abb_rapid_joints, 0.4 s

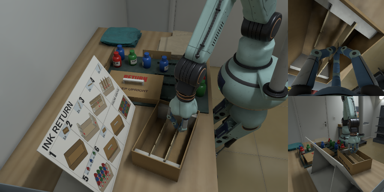R joints -55 32 108 -10 35 -104, 271 403 80, 3 3 -100, -97 23 -2, 1, tips 0 -9 147, 6 5 146, -7 6 146. Torso joints 297. Base. Camera 304 931 732, 13 -71 -69, -98 -17 -1
MoveAbsJ [-55.0,32.2,107.7,-9.8,34.5,-104.0], vmax, fine, tool0;
g_MoveTo 0.9;
Set_thumb [0.0,-8.6,146.7];
Set_index [5.8,5.4,146.4];
Set_middle [-6.8,5.6,145.8];
Set_torso [297.4];
Set_base [0.0,0.0,0.0];

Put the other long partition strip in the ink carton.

MoveAbsJ [-54.8,34.8,108.0,-10.6,31.3,-103.4], vmax, fine, tool0;
g_MoveTo 0.0;
Set_thumb [0.0,-5.6,145.7];
Set_index [3.8,3.4,145.4];
Set_middle [-4.8,3.6,144.8];
Set_base [-0.1,0.0,0.0];
